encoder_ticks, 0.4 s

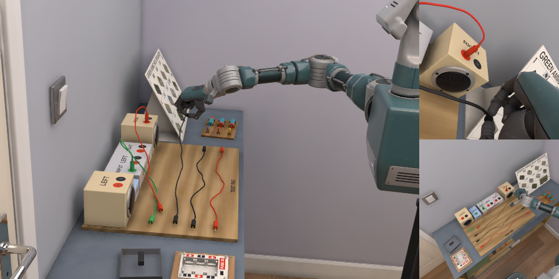R joints 84 68 -88 95 38 -61 53, 636 -414 136, 17 -30 -94, 94 -23 24, 1, tips 18 35 106, 18 58 108, 7 45 63, -10 43 56, -22 41 50. Torso joints 652. Base. Camera 379 1306 776, 9 -92 -38, -99 -13 6
3009,2820,1041,3134,2485,1351,2648,1,18,35,106,18,58,108,7,45,63,-10,43,56,-22,41,50,652,0,0,2048

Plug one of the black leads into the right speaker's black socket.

3019,2801,1103,3068,2553,1359,2745,0,18,41,103,19,52,105,7,44,63,-10,43,56,-21,41,51,652,0,0,2048
